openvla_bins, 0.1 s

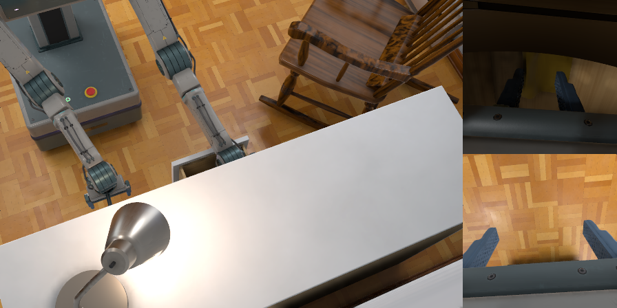R -389 143 1809, -9 38 92, -92 33 -22, 110. L -15 107 1897, -6 43 90, 39 84 -38, 40. Camera 2216, 9 -38 -92

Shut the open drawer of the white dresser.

128 128 128 128 128 128 255 129 126 119 124 130 127 92
